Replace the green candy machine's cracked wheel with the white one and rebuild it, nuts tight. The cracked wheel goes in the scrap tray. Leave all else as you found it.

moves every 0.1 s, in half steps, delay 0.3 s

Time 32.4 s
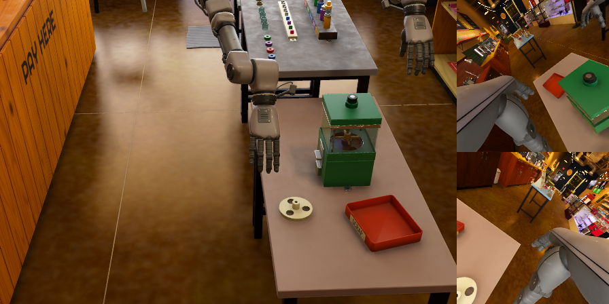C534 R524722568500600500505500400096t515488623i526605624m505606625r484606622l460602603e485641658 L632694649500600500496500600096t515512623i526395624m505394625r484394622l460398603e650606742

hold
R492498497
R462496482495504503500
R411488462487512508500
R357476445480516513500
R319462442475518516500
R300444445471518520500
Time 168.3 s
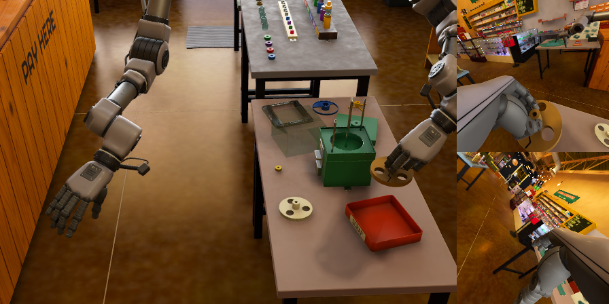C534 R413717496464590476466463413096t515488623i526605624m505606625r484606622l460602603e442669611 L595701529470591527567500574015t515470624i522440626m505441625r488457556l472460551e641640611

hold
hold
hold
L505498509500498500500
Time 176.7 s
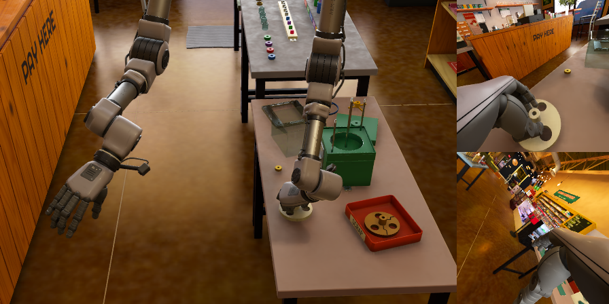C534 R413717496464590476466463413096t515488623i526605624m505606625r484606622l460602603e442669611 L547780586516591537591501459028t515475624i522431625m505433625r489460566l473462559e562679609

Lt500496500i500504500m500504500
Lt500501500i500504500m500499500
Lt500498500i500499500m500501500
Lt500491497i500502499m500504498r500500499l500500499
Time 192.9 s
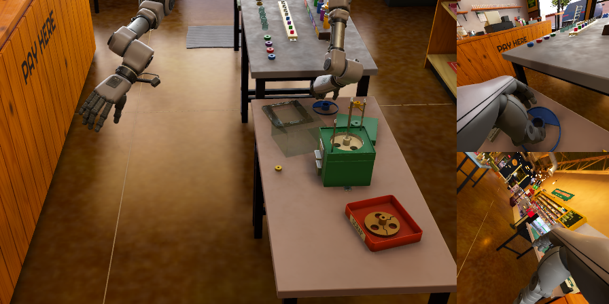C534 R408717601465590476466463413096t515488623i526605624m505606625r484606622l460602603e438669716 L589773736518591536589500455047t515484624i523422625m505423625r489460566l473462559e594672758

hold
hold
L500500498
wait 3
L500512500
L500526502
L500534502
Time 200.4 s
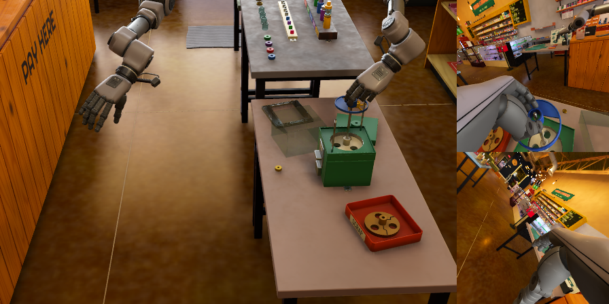C534 R408717601464590476466463413096t515488623i526605624m505606625r484606622l460602603e438669716 L591718634465591522567508574024t515472624i522433626m505433625r488457556l472460551e628651717

L500588498
L500580500
L500562500
L500548500
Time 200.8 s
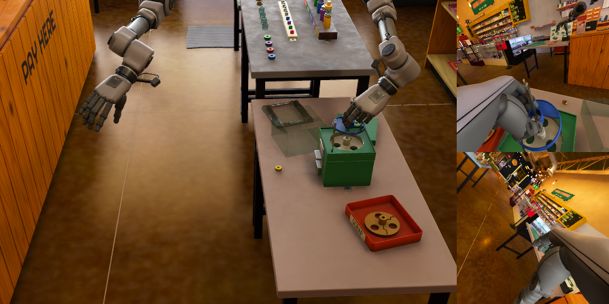C534 R408717601464590476466463413096t515488623i526605624m505606625r484606622l460602603e438669716 L591739634464591522566508574024t515472624i522433626m505433625r488457556l472460551e615662713

L500532500
L502522500
hold
L500502498
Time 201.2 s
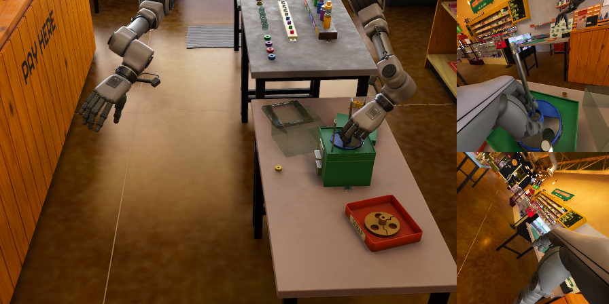C534 R408717601464590476466463413096t515488623i526605624m505606625r484606622l460602603e438669716 L590751634465591522567508574024t515472624i522433626m505433625r488457556l472460551e605665704

hold
hold
Lt502488497i500507498m500506498
L500498500t501496499i500502499m500502499
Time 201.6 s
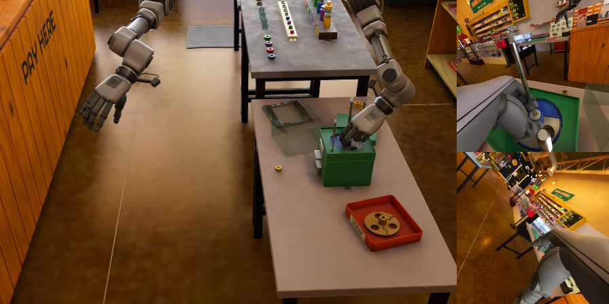C534 R408717601464590476466463413096t515488623i526605624m505606625r484606622l460602603e438669716 L590753634465591522567508574024t515472624i522433626m505433625r488457556l472460551e603665701

Lt500501500i500499500m500499500
hold
Li500499500m500499500
Lt500501500i500499500m500499500
Lt500503500i500497500m500497500
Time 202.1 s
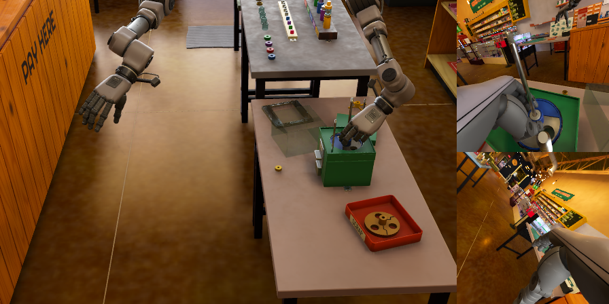C534 R408717601465590476466463413096t515488623i526605624m505606625r484606622l460602603e438669716 L590753634465591522567508574026t515474624i522432625m505432625r488457556l472460551e604665702

Lt500507500i501494500m500494500r500501503l500501502
Lt500509500i501491500m500491500r500501505l500501504
Li501494500m500494500r500501505l500501504
Lr500501506l500501505
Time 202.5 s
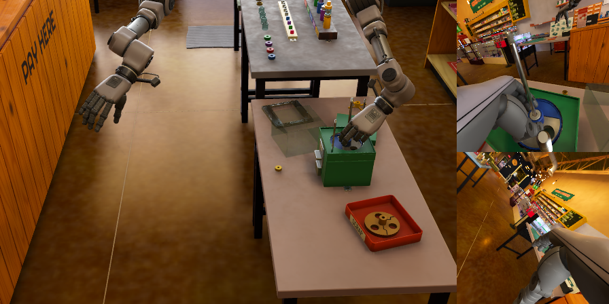C534 R408717601464590476466463413096t515488623i526605624m505606625r484606622l460602603e438669716 L590753634465591522567508574030t515475624i522430626m505430625r488457556l472460551e604665701

Lr500501505l500501504
L502490500r500501504l500501504
L502478500
L509462491
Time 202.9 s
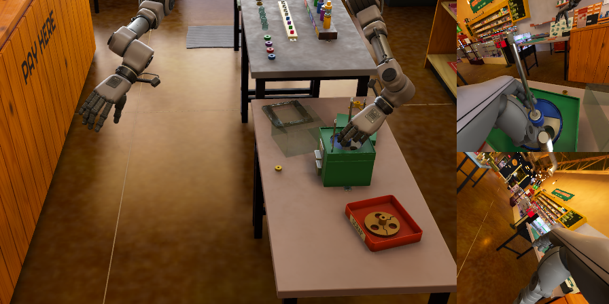C534 R408717601464590476466463413096t515488623i526605624m505606625r484606622l460602603e438669716 L590753634465591522567508574046t515484624i523422626m505422625r489459562l473461556e604665701

L519448483t500499500i500501500m500501500
L528446478498498500500t500496500i500505500m500504500
L531456485498496500500t500497500i500502500m500502500
L548466491499488496500t501500500i500501500
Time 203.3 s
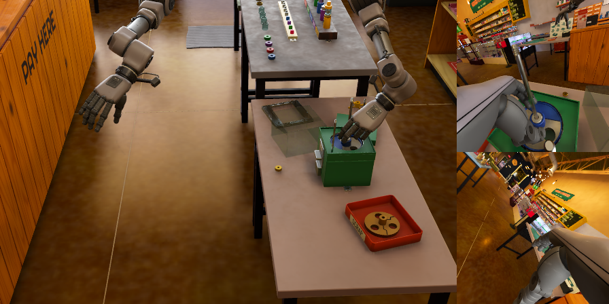C534 R408717601465590476466463413096t515488623i526605624m505606625r484606622l460602603e438669716 L591748633465591522567508574047t515484624i523422626m505422625r489460566l473462559e607665705

L574470495497478493500t500498500i500502500m500502500
L591474514495468491500t500495499i500504499m500503499
L593476537496462489500t499500500i500501500m500501500
L583482565496462489500t500501500i500501500
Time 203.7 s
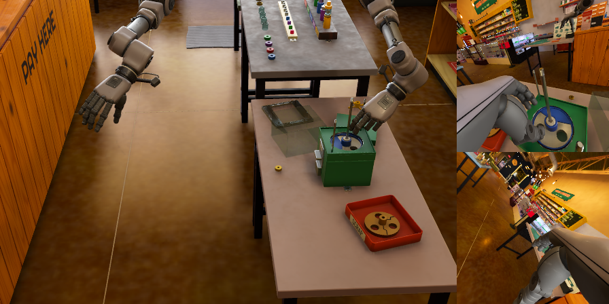C534 R408717601465590476466463413096t515488623i526605624m505606625r484606622l460602603e438669716 L599738629466592519563508577042t515482624i523425626m505425625r489460566l473462559e614660707

L562488582497464491500t501495500i500503500m500503500r500500499l500500499
L540494595501470494500t500499500i500499500m500501500r500500501l500501500
L522502605503478496500i500499500r500500501
L510508607505492497500l500500501
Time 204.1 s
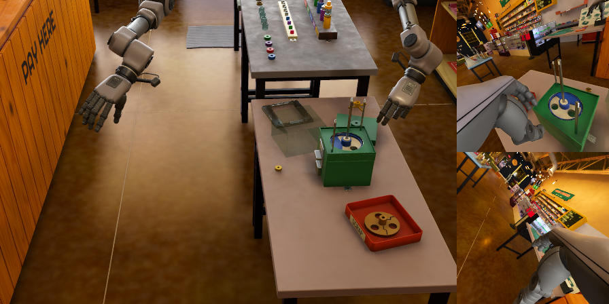C534 R408717601465590476466463413096t515488623i526605624m505606625r484606622l460602603e438669716 L619733636470595508542506591038t515480624i523427625m505426625r489460566l473462559e631648722

L503514610507508497500
L498518605508524499500
L492520604510536502500
L488524603512546502500
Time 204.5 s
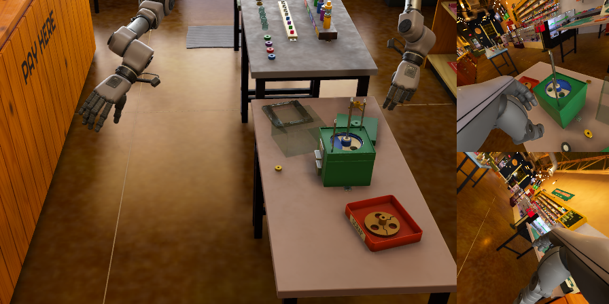C534 R408717601465590476466463413096t515488623i526605624m505606625r484606622l460602603e438669716 L625733658473596504527503596036t515479624i523427625m505428625r489460566l473463560e644626731

L486528601512552504500
L484532601512558504500
L483536599512562504500
L482540600512566504500
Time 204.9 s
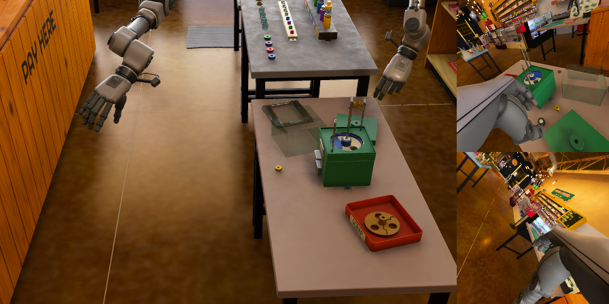C534 R408717601465590476466463413096t515488623i526605624m505606625r484606622l460602603e438669716 L623737681476596517549497587037t515479624i523427625m505428625r489460566l473462560e646621733

L485544599510570504500
L487550595507570505500
L487556595507574505500
L490560592505574505500
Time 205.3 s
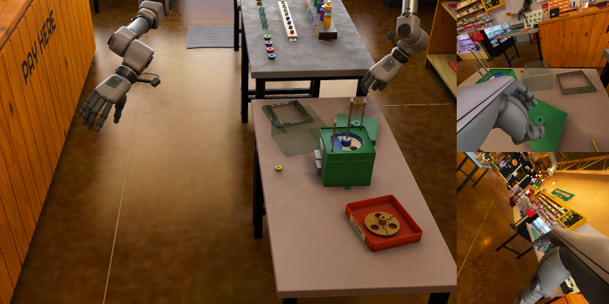C534 R408717601465590476466463413096t515488623i526605624m505606625r484606622l460602603e438669716 L620745704485593533582493557037t515479624i523427625m505428625r489460566l473462560e642631742

L497566587503572505500
L502572577503568507500
L504572563501560506500
L503560543501544504500
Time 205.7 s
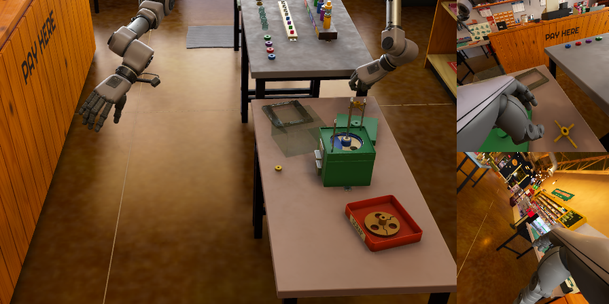C534 R408717601464590476466463413096t515488623i526605624m505606625r484606622l460602603e438669716 L619758727504591541600496500037t515479624i523427625m505428625r489460566l473462560e626652751

L502544525502528502500
L501524508500514500500
L498510500
hold
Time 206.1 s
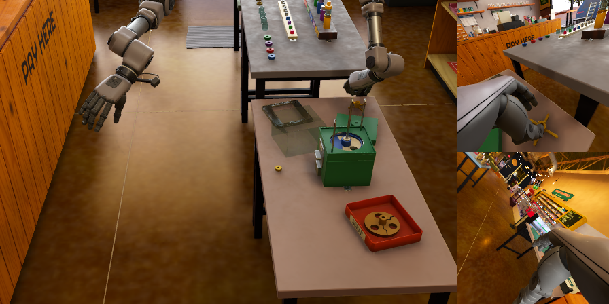C534 R408717601464590476466463413096t515488623i526605624m505606625r484606622l460602603e438669716 L620771739514591538594500465037t515479624i523427625m505428625r489460566l473462560e614663750

hold
hold
hold
hold
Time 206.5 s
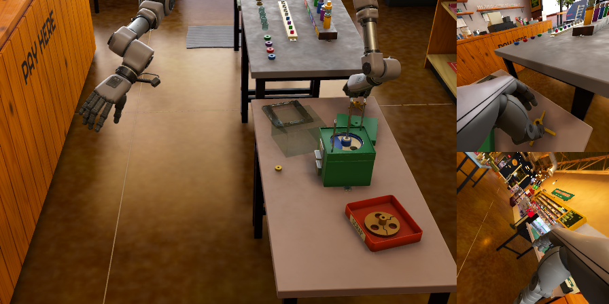C534 R408717601464590476466463413096t515488623i526605624m505606625r484606622l460602603e438669716 L620774740516592537592500460037t515479624i523427625m505428625r489460566l473462560e611666748

L502512500500502500500
L502524500
L500532498
L502534498500500498500t500499500i500502500m500502500
L500528500t500495500i500505500m500505500
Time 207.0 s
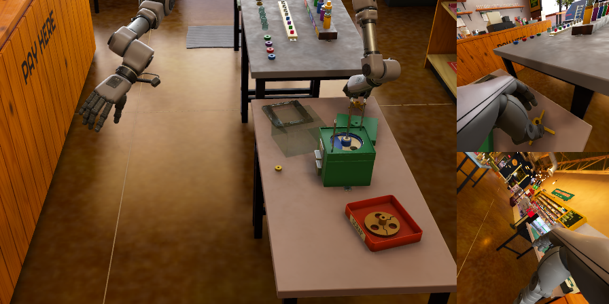C534 R408717601465590476466463413096t515488623i526605624m505606625r484606622l460602603e438669716 L621776740516592537591500459037t515479624i523427625m505428625r489460566l473462560e610667747

L498518500
L500508502t500496500i500505500m500505500
Lt500497500i500505500m500505500
Lt500497500i500505500m500505500
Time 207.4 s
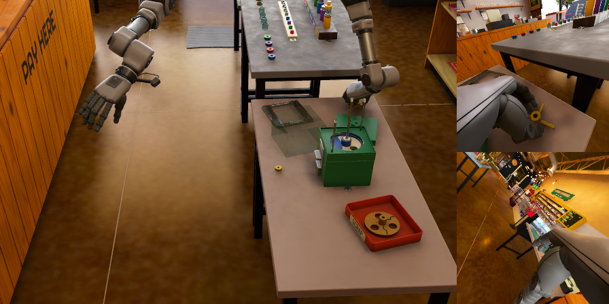C534 R408717601464590476466463413096t515488623i526605624m505606625r484606622l460602603e438669716 L621782739517591537591500459031t515476624i522431625m505431625r489460566l473462560e604671739

L500500500t500497500i499505500m500505500
Lt500496500i499505500m500505500
Lt500496500i499505500m500505500
Lt500501500i499506500m500505500
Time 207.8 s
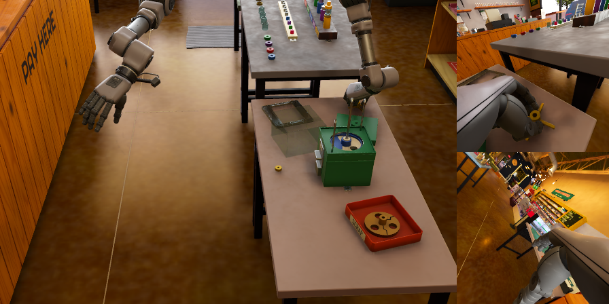C534 R408717601465590476466463413096t515488623i526605624m505606625r484606622l460602603e438669716 L621783740517591537591500459020t515473624i522437625m505437625r489460566l473462560e603672737

Lt500497499i500502499m500501499l500500499
Lt501489497i500504498m500503498r500500498l500500498
Lt502481495i500506497m500505497r500500497l500500497
Lt502482495i499508497m500507497r500500497
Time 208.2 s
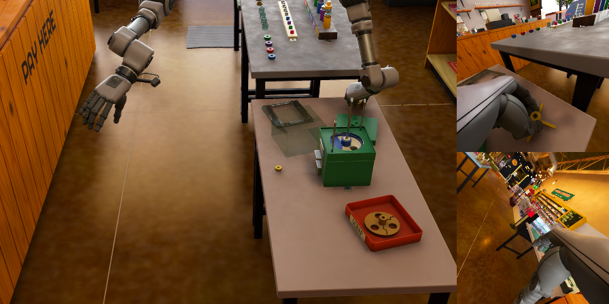C534 R408717601465590476466463413096t515488623i526605624m505606625r484606622l460602603e438669716 L621782740517591537591500459016t515473625i521442626m505442626r489460566l473462560e603672737

Li499509497m500508497r500500497l500500498
L500498500t501484495r500500497l500500498
L500488500r500500497l500500498
L502470498r500500497l500500498
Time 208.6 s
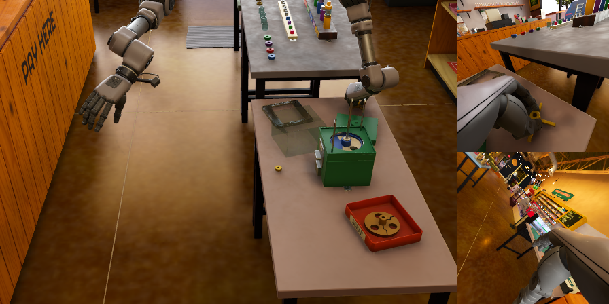C534 R408717601464590476466463413096t515488623i526605624m505606625r484606622l460602603e438669716 L621783740517591537591500459013t515469624i521441625m505441625r489460563l473462557e603672737

L504444488500494500500
L504424474500488500500m500508496r500499497l500499498
L505414456500482500500
L503416442500478502500
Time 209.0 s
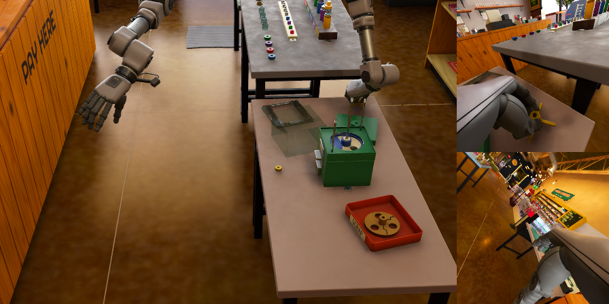C534 R408717601465590476466463413096t515488623i526605624m505606625r484606622l460602603e438669716 L621778739517591537591499459013t515469624i521441625m505441625r489460559l473462554e606670742

L503422430500476502500r500499499l500499498
L502424421502474502500
L503432417500470502500
L501438415500468500500
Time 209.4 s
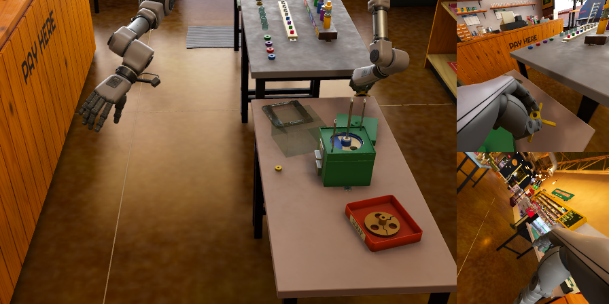C534 R408717601465590476466463413096t515488623i526605624m505606625r484606622l460602603e438669716 L621758727511591539597499474013t515469624i521441625m505442625r488459557l473461552e625654749

L499440413500468500500
L494440408500468502500
L492442410500466502500
L488446409500464500500
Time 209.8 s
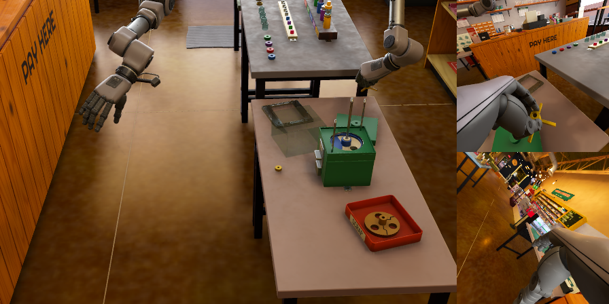C534 R408717601465590476466463413096t515488623i526605624m505606625r484606622l460602603e438669716 L621745712504591541600499493013t515469624i521441625m505442625r488458556l472461551e633645743

L485448411500466500500
L482450410498466502500
L476452409498466502500
L471454413500466500500
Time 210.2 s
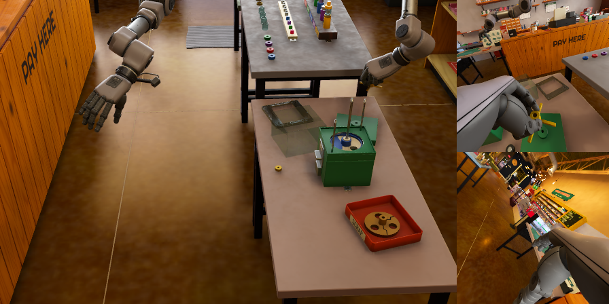C534 R408717601465590476466463413096t515488623i526605624m505606625r484606622l460602603e438669716 L618733692493591541598499519013t515469624i521441625m505442625r488458556l472461551e640636733

L469456414500468500500
L465458414498470500500
L461460413498470500500
L455460414500472502500
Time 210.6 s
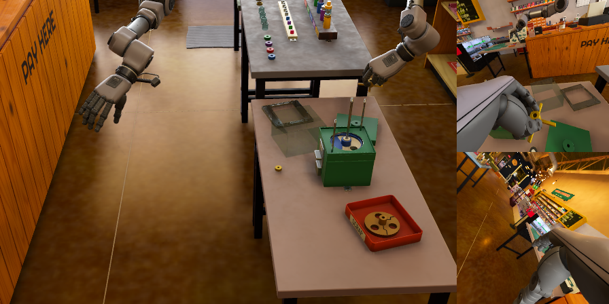C534 R408717601464590476466463413096t515488623i526605624m505606625r484606622l460602603e438669716 L612722672483591537590499543013t515469624i521441625m505442625r488458556l472461551e643629726

L451464413500474502500
L450470417500476500500
L447474421498478500500
L452480430498484500500
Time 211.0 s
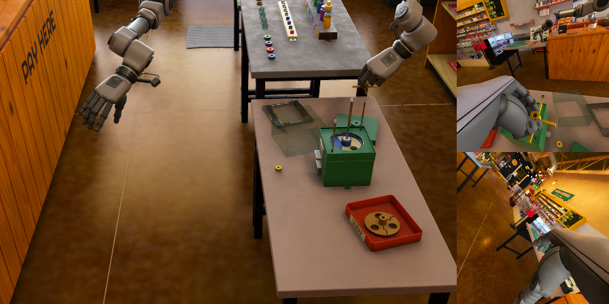C534 R408717601464590476466463413096t515488623i526605624m505606625r484606622l460602603e438669716 L601712651475591532578500563013t515469624i521441625m505442625r488458556l472461551e640633721

L464492448500488500500
L479504468
L490508486
L496504497498498500500
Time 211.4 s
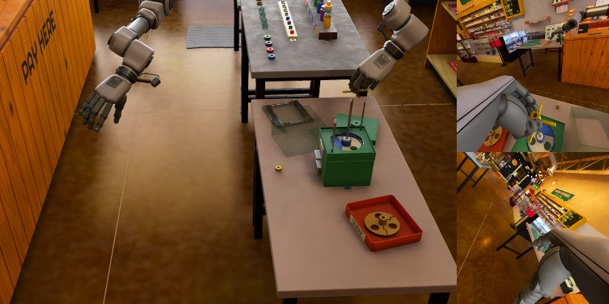C534 R408717601464590476466463413096t515488623i526605624m505606625r484606622l460602603e438669716 L592708636471591529570500572013t515469624i521441625m505442625r488458556l472461551e634643717

hold
L502500500
hold
hold
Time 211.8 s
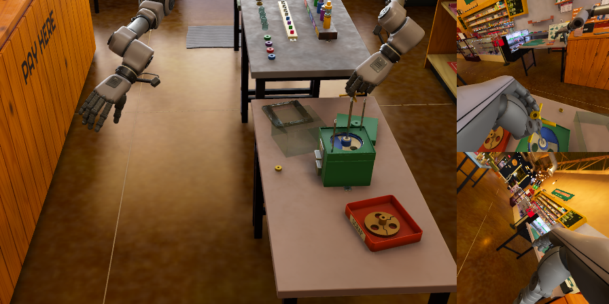C534 R408717601464590476466463413096t515488623i526605624m505606625r484606622l460602603e438669716 L589709634470591528568500573013t515469624i521441625m505442625r488458556l472461551e629649715

hold
L500500500498508502500
L502502500494516501500
L502506500494516501500
L502510500496512501500
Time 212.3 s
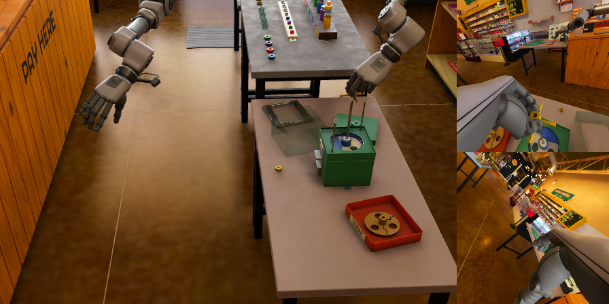C534 R408717601465590476466463413096t515488623i526605624m505606625r484606622l460602603e438669716 L590709634470591528568500573013t515469624i521441625m505442625r488458556l472461551e630648716

L500512500
L500514500
L500514500
L500510500t500484495r500499499l500499500
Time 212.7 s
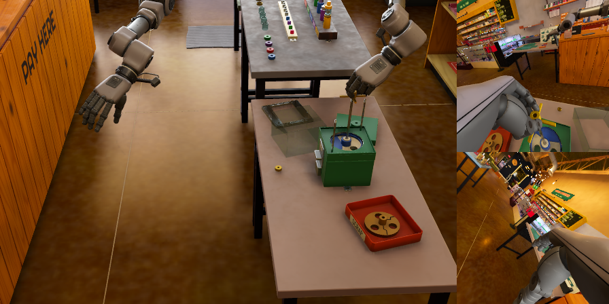C534 R408717601464590476466463413096t515488623i526605624m505606625r484606622l460602603e438669716 L590711634472592527576504565013t515469624i521441625m505442625r488458556l472461551e627651714

hold
L500502500
hold
hold
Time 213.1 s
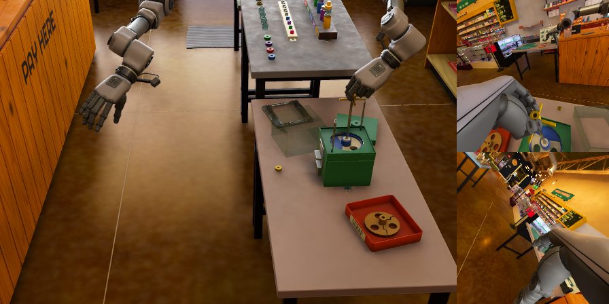C534 R408717601464590476466463413096t515488623i526605624m505606625r484606622l460602603e438669716 L590713634472592527576504565013t515469624i521441625m505442625r488457556l472460551e626652713

hold
L500512500
L500528500
L500552500
L500572500
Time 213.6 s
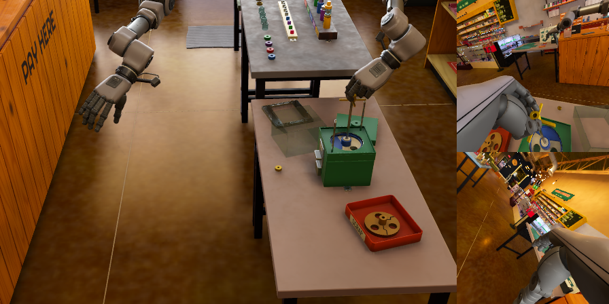C534 R408717601465590476466463413096t515488623i526605624m505606625r484606622l460602603e438669716 L590713634472592527576504565013t514469624i521441625m505441625r488457555l472460551e626652713

L500584500
L500588500
L500574500
L500562500
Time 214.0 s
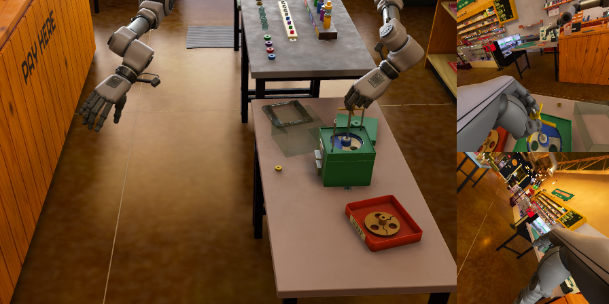C534 R408717601464590476466463413096t515488623i526605624m505606625r484606622l460602603e438669716 L590724634472592527576504565013t514469624i521441625m505441625r488457555l472460551e619658712

L500550500
L500540500
L500530500
L500520500
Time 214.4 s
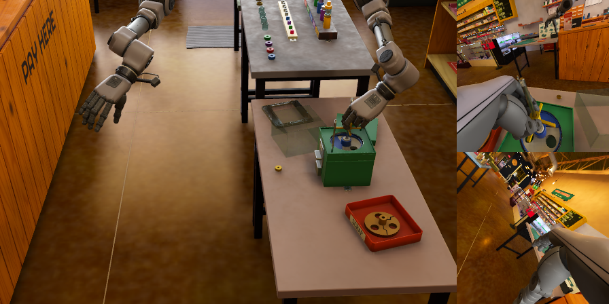C534 R408717601464590476466463413096t515488623i526605624m505606625r484606622l460602603e438669716 L590740634472592527576504565013t514469624i521441625m505441625r488457555l472460551e609664706

hold
L500502500
hold
hold
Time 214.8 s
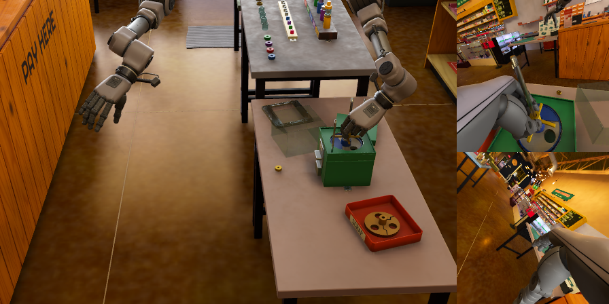C534 R408717601464590476466463413096t515488623i526605624m505606625r484606622l460602603e438669716 L590747634472592527576504565013t514469624i521441625m505441625r488457555l472460551e604665702

Lt502488496i500506498m500506497
L502498500t501496499i500502499m500502499
Lt500501500i500499500m500499500
hold
L500500500m500499500
Lt500501500i500499500m500499500
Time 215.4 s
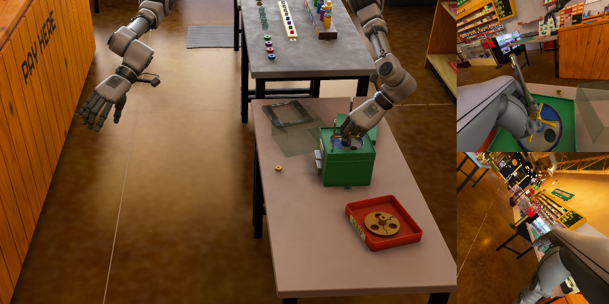C534 R408717601464590476466463413096t515488623i526605624m505606625r484606622l460602603e438669716 L590747634472592527576504565014t515470624i522441625m505441625r488457555l472460551e604665702

Lt500503500i500497500m500497500
Lt500507500i501491500m500491500r500501503l500501502
Lt500509500i501489500m500489500r500502506l500501504
Li501491500r500503507l500501504
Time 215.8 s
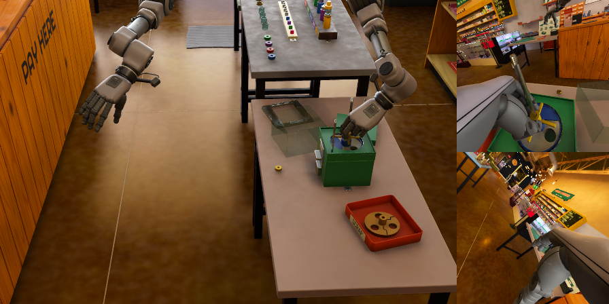C534 R408717601464590476466463413096t515488623i526605624m505606625r484606622l460602603e438669716 L590747634472592527576504565019t514472624i522438625m505438625r488457555l472460551e604665702

Lt501502500r500501506l500501505
Lr500500504
L500496500r500500503l500501503
L500486500
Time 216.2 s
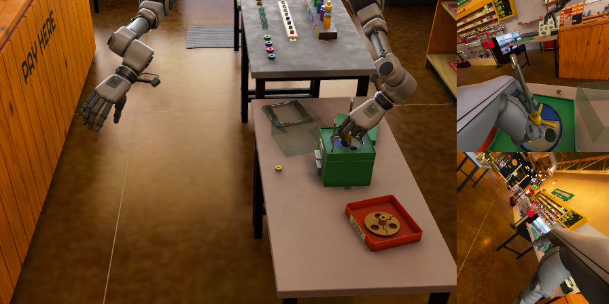C534 R408717601464590476466463413096t515488623i526605624m505606625r484606622l460602603e438669716 L590747634472592527576504565037t514480624i523428626m505428625r489460562l473461555e604665702

L505472497
L512458486
L517450480
L515452480
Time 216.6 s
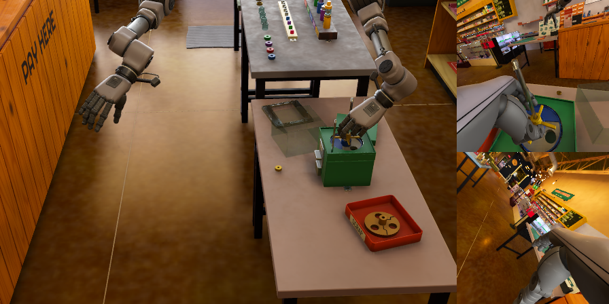C534 R408717601465590476466463413096t515488623i526605624m505606625r484606622l460602603e438669716 L590745634472592527576504565037t515480624i523427626m505427625r489460566l473462559e605665703

L510452487
L503444492
L502444498
L502458500
